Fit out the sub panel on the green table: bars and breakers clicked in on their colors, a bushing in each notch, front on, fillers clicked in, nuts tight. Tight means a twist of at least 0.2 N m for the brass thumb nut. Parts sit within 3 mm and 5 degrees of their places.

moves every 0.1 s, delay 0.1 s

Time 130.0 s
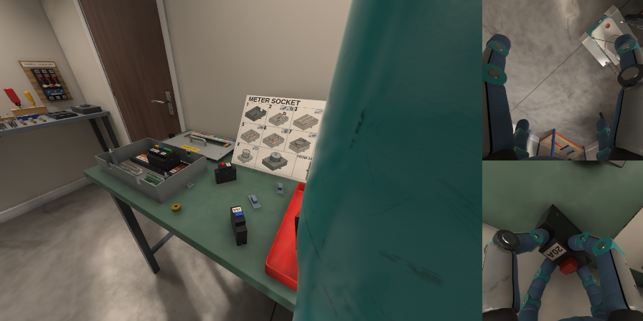C530 R619574379509599508433500574042t500474622i516500623m500529622r484500623e612513303 L383479230501600500550500587126t500573623i573500623m500427623r427500623e398447163 E440530

R500483500r540500464
R500468500t500530482i462500466m500458472
R501454498
R500448495500498500500t500533478i459500459m500455465r543500457e512482495
R497452483500487500500t500536474i457500452m500452459r545500450
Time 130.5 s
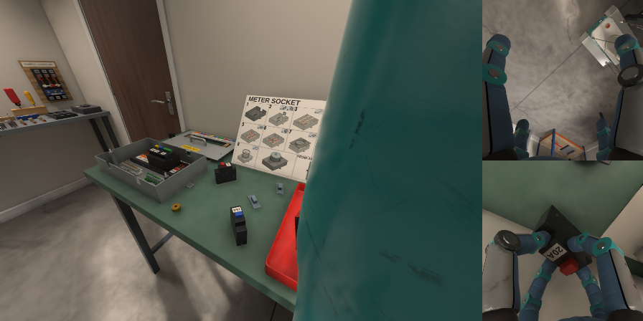C530 R619559379509599509433499574041t500474622i515500622m500529622r484500623e617506301 L383479230501600500550500587126t500573623i573500623m500427623r427500623e398447163 E440530

R494463469500474500500t500539470i455500446m500450453r546500444
R491478456500462499500e513494455
R487490449500454500500t500538470e505507449
R479497453500449500500e498513454
R470499463500447500500e498507466
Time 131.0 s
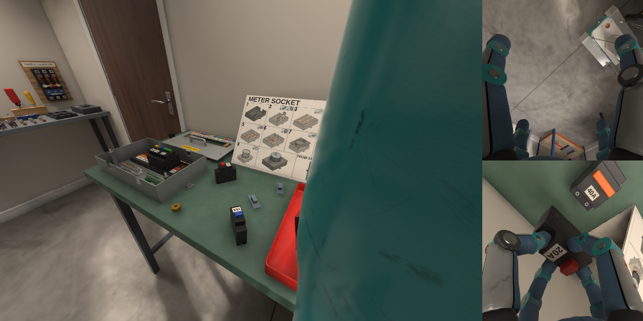C530 R613546359502599512402500521040t500475621i515500622m500529622r485500622e622505279 L383479230501600500550500587126t500573623i573500623m500427623r427500623e398447163 E440530

R459499477500447500500e496509486
R450499490500448500500e496508504
R446499500500450500500e498503520
R445499505500452500500
R444498507500453500500
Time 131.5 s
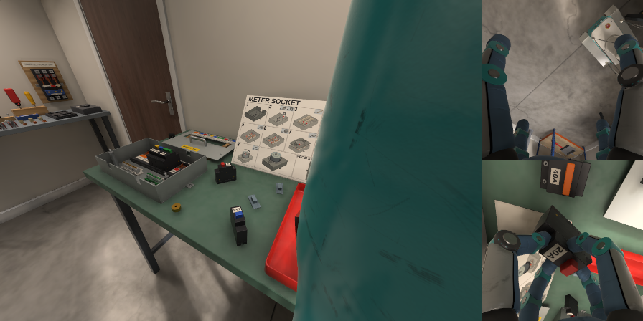C530 R589546351491599509427500432040t500475621i515500622m500529622r485500622e621507282 L383479230501600500550500587126t500573623i573500623m500427623r427500623e398447163 E440530

R444498507500453500500
R445498506500453500500
R445498506500454500500e490489550
R444498507500454500500e486488553
R444498507501454501500
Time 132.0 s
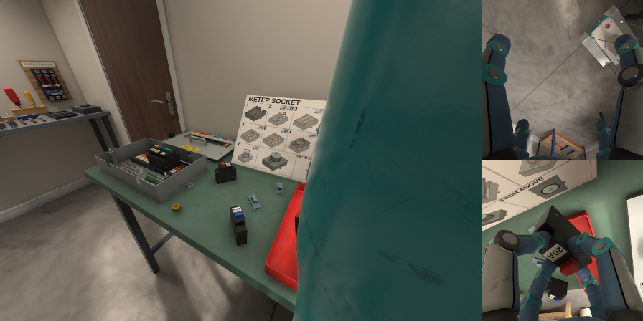C530 R558546354488599499505499400040t500475621i515500622m500529622r485500622e616503309 L383479230501600500550500587126t500573623i573500623m500427623r427500623e398447163 E440530

R444498506500454501500
R444498506500454500500
R444498506501454500500
R444497506500454501500e454492547
R444497506500454501500e449496542
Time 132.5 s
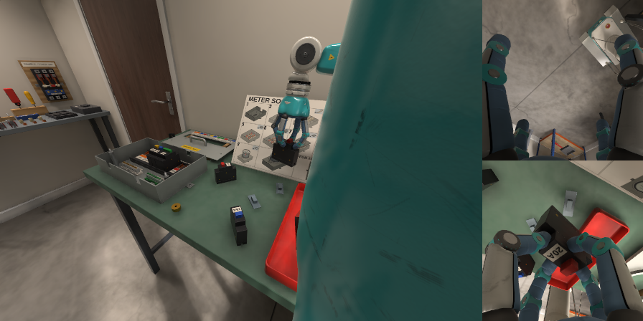C530 R528546358493599490579499439040t500475621i515500622m500529622r485500622e596497337 L383479230501600500550500587126t500573623i573500623m500427623r427500623e398447163 E440530

R444498505500453501500e445500536
R444498505501453501500e441506529
R444497505501453501500e438509523
R443497505500453501500e437502520
R443497505500453501500e437498515
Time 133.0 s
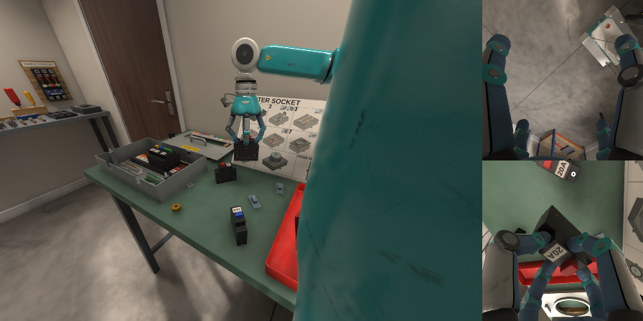C530 R502546361503599488599499513040t500475621i515500622m500529622r485500622e570499350 L383479230501600500550500587126t500573623i573500623m500427623r427500623e398447163 E440530

R443497505501454501500e438496510
R446497504501456501500e442492506
R457496503501464501500
R470496502500474501500
R485498501500486501500
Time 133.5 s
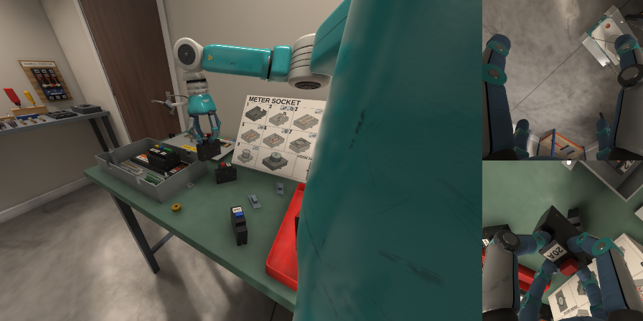C530 R474546364511599493560499580040t500475621i515500622m500529622r485500622e539496355 L383479230501600500550500587126t500573623i573500623m500427623r427500623e399447163 E440530

hold
hold
hold
Rt500538471i462501465m500450453r540501462
Ri488500491r515500489
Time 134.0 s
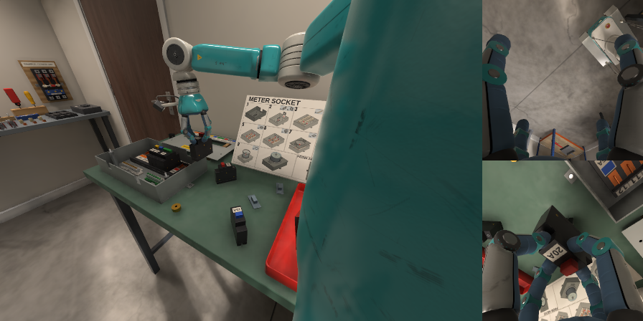C530 R469546364511599494550500587040t500475621i515500622m500529622r485500622e535496355 L383479230501600500550500587126t500573623i573500623m500427623r427500623e399447163 E440530

Ri511500498r475500505
Rr473500506
Ri512500498r473500505
Ri507500501r472500500
Ri499500502r472500497
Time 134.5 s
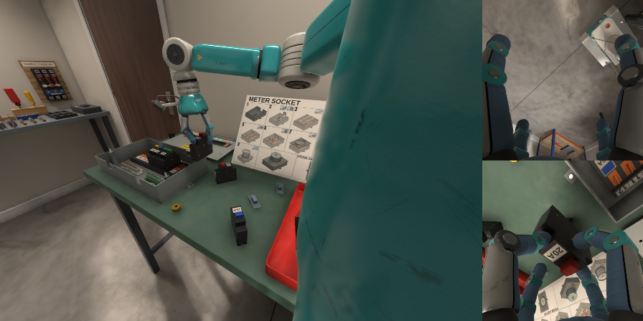C530 R469546364511599494550500587040t500475621i525500619m500529622r460500628e535496355 L383479230501600500550500587126t500573623i573500623m500427623r427500623e399447163 E440530

Ri496500502r472500495
Ri495500501r473500492
Ri496500501r473500489
Rr474500486
Rr479500486
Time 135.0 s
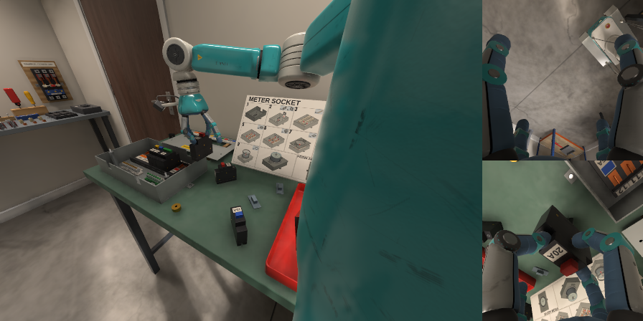C530 R469546364511599494550500587040t500475621i522500622m500529622r416500617e535496355 L383479230501600500550500587126t500573623i573500623m500427623r427500623e399447163 E440530

hold
B506500500
B517500500
B528500500
B538500501
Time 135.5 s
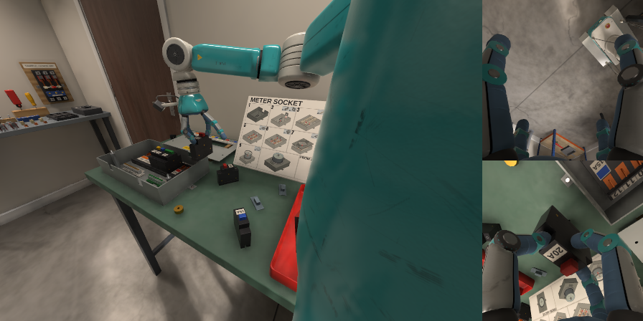C530 R469546364511599494550500587040t500475621i521500622m500529622r407500610e534496355 L383479230500600500550500587126t500573623i573500623m500427623r427500623e398447163 E440530

B548500501
B556500501
B561500501
B565500502
B566500502
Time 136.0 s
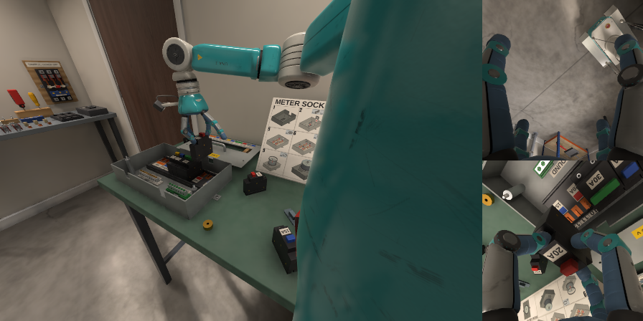C530 R469546364511599494550500587040t500475621i521500622m500529622r407500610e538496353 L383479230501600500550500587126t500573623i573500623m500427623r427500623e401447161 E440530

B565500502
B561500501
B554501501
B546501501
B537501498
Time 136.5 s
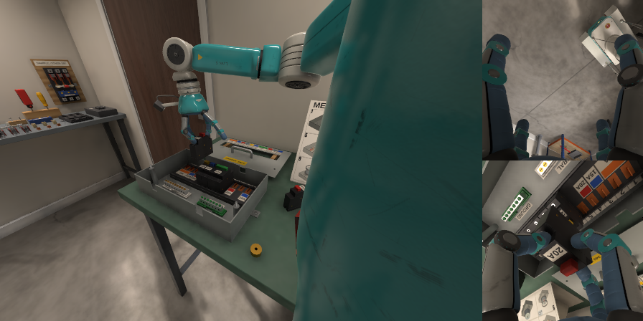C530 R470546364511599494550500587040t500475621i521500622m500529622r407500610e536496354 L383480230501600499550500587126t500573623i573500623m500427623r427500623e399446162 E440530

B526501497
B513501497
hold
hold
hold
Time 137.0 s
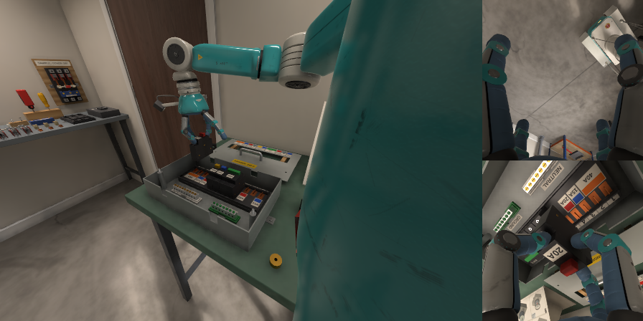C530 R470546364511599494550500587040t500475621i521500622m500529622r407500610e535496355 L383479230501600500550500587126t500573623i573500623m500427623r427500623e399447163 E440530

hold
hold
hold
hold
R502509498502500501500
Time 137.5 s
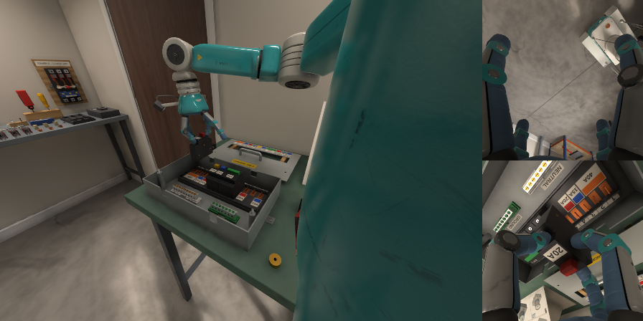C530 R469546364511599494550500587040t500475621i521500622m500529622r407500610e535496355 L383479230501600500550500587126t500573623i573500623m500427623r427500623e398447163 E440530

R502523498503500501500
R501533498
R501534499
R501529499
R501521499
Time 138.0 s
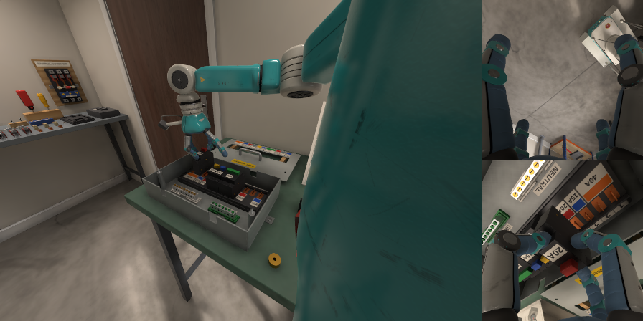C530 R470562364510599496550498587040t500475621i521500622m500529622r407500610e535503352 L383479230501600500550500587126t500573623i573500623m500427623r427500623e399447163 E440530

R501511500
hold
hold
hold
hold
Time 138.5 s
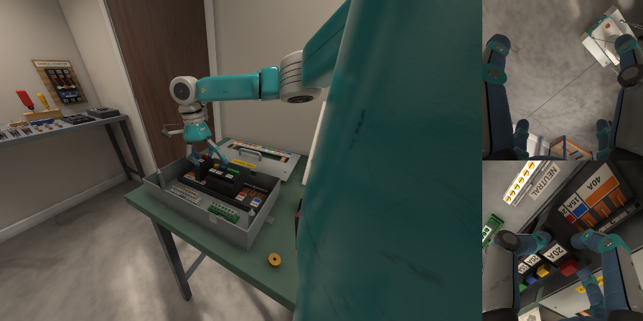C530 R470565364510599497550498587040t500475621i521500622m500529622r407500610e535504352 L383479230501600500550500587126t500573623i573500623m500427623r427500623e399447163 E440530

R499502500
R498507500501501500500
R498509500
R500509500
R501510500
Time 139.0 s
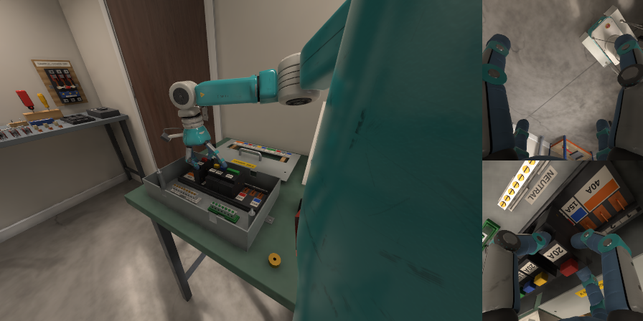C530 R469569364510599497551497586040t500475621i521500622m500529622r407500610e534506351 L383479230501600500550500587126t500573623i573500623m500427623r427500623e399447163 E440530

R501511499
R501511499
R502515499
R502515500
R502514501
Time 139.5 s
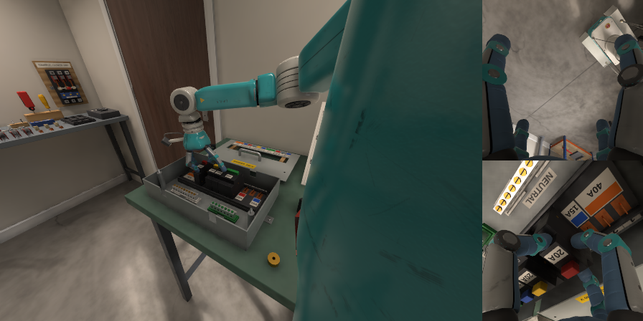C530 R468572365509600498551497586040t500477620i521500622m500531621r407500610e532507351 L383479230501600500550500587126t500573623i573500623m500427623r427500623e398447164 E440530

R501508501
R502502501
R502497501
R502494501
R501493501
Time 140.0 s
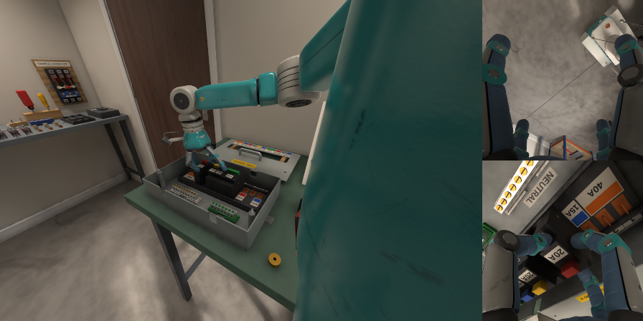C530 R469571364510599497551497586040t500476620i521500622m500530621r407500610e534506351 L383479230501600500550500587126t500573623i573500623m500427623r427500623e399447163 E440530

hold
hold
Rt500510496m500469484r496500497
Rt500496500m500503499
Rt500495499m500517499
Rt500498498m500517499
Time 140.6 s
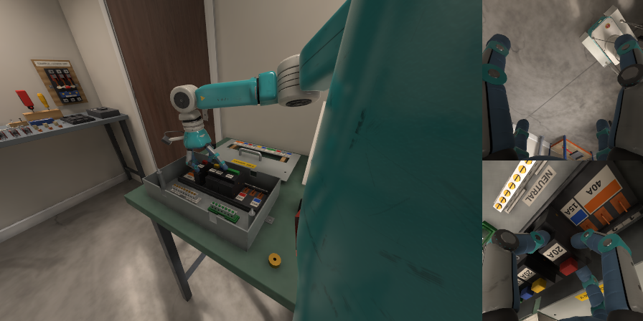C530 R469570364510599497551497586047t500472621i521500622m500532621r404500608e534506351 L383479230501600500550500587126t500573623i573500623m500427623r427500623e399447163 E440530

Rt500502498m500519499
Rt500502500m500503501
Rt500499503m500495502r498500499
Rm500491502
Rt500499504r499500499
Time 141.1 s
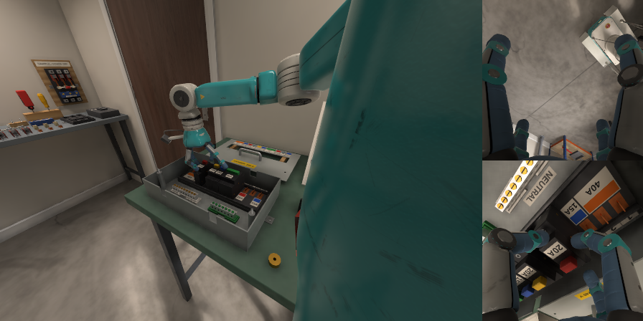C530 R469570364510599497551497586057t500471622i521500622m500542622r402500606e534506351 L383479230501600500550500587126t500573623i573500623m500427623r427500623e399447163 E440530

Rt500499502
Rt500499501i500500501
R501499499r498500498
Rt500498499
hold
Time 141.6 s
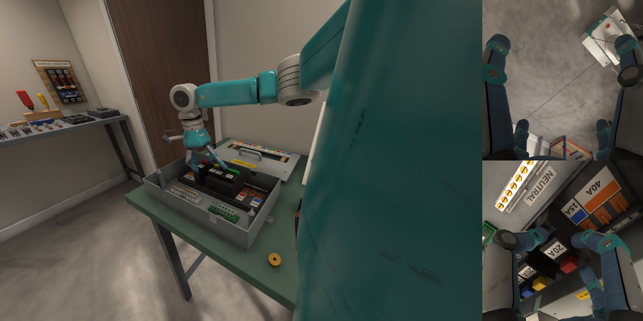C530 R469570364510599497551497586055t500470624i522500623m500538623r404500609e534506351 L383479230501600500550500587126t500573623i573500623m500427623r427500623e399447163 E440530

R501493500r498500497
R501481500m500500501e502496502
R501474491500494501500
R503477475499483502500r497500497
R505484462499474503500
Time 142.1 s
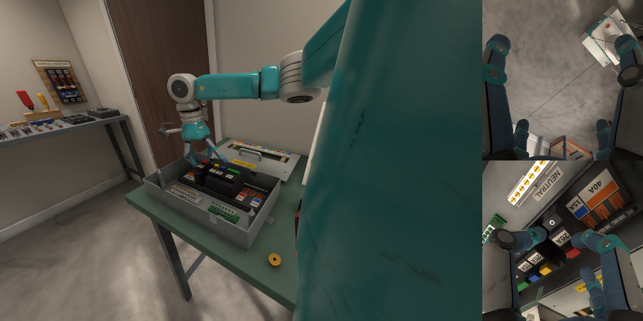C530 R469562359509600498541498591057t500468623i521500623m500539623r405500610e536503352 L383480230501600500550500587126t500573623i573500623m500427623r427500623e399447163 E440530

R506492455499470504500
R505497453499469505500r497500497
R505499453500469505500
R505499460500473504500r498500498
R503499470500480503500
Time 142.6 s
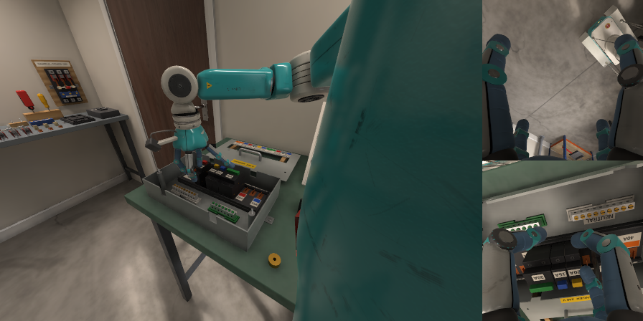C530 R471560336501600500486500599057t500468623i521500623m500538623r403500608e541504352 L383480230501600500550500587126t500573623i573500623m500427623r427500623e398447163 E440530

R502499482500488502500
R501499492500495501500
hold
hold
hold
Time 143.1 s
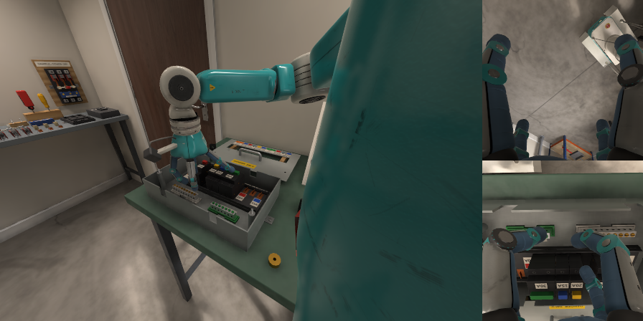C530 R472560331500600500475500597057t500468623i521500623m500538623r403500608e541504352 L383479230501600500550500587126t500573623i573500623m500427623r427500623e398447163 E440530

hold
R500498500
hold
R500499500
hold
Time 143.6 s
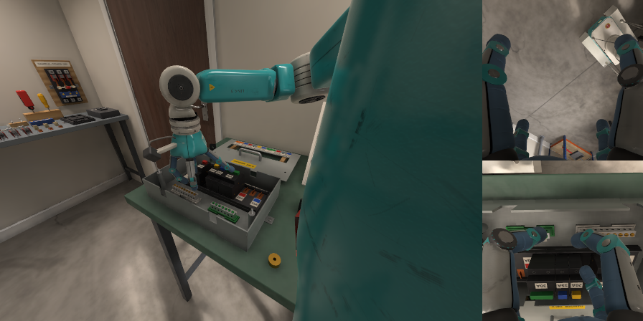C530 R471560331500600500476500597057t500468623i521500623m500538623r403500608e541504352 L383479230501600500550500587126t500573623i573500623m500427623r427500623e398447163 E440530

hold
hold
B498500500
B492500500
B483500500
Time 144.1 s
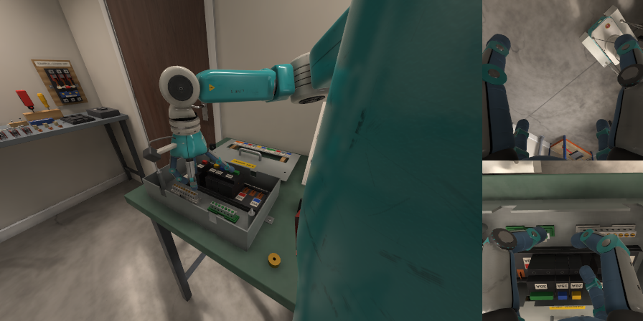C530 R472560331500600500476500597057t500468623i521500623m500538623r403500608e541504352 L383480230501600499550500587126t500573623i573500623m500427623r427500623e399447162 E440530

B473500502
B464499505
B456499506
B449498506
B443498506
